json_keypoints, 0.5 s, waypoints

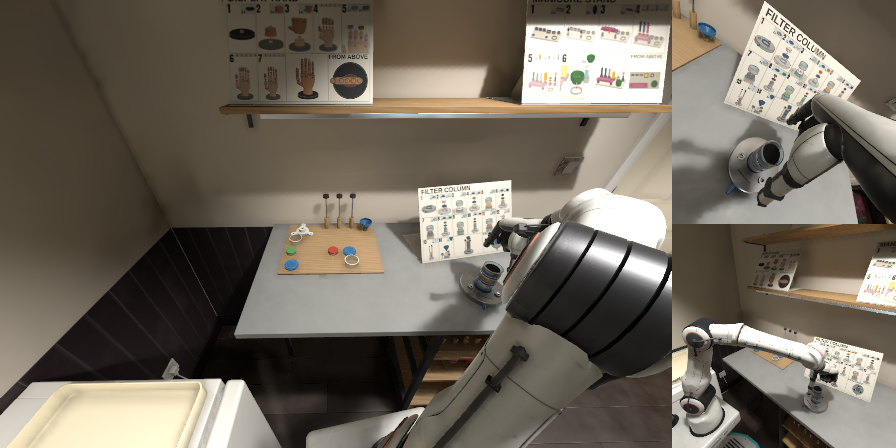R 454 -459 1052, 1 0 -100, 97 -26 1, 98, tips 22 -15 176, 22 147 177, 9 62 105, -14 57 94, -30 55 84. Base. Camera 27 140 1553, 81 -14 -57, -17 -99 0
{"arm": {"points": [453.6, -458.6, 1171.6, 397.3, -443.7, 1051.2, 511.1, -474.0, 1051.9], "thumb": [21.8, -14.7, 175.5], "index": [21.6, 146.5, 176.9], "middle": [9.1, 62.2, 105.1], "ring": [-14.3, 56.9, 93.8], "little": [-30.3, 55.1, 84.1]}, "base": [0.0, 0.0, 0.000]}

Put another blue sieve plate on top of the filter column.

{"arm": {"points": [462.1, -443.6, 1173.1, 412.7, -429.2, 1052.6, 513.5, -459.3, 1053.7], "thumb": [21.8, -5.2, 176.2], "index": [21.7, 134.9, 177.9], "middle": [9.1, 62.3, 104.9], "ring": [-14.4, 57.3, 93.4], "little": [-29.8, 55.1, 84.1]}, "base": [0.0, 0.1, 0.000]}
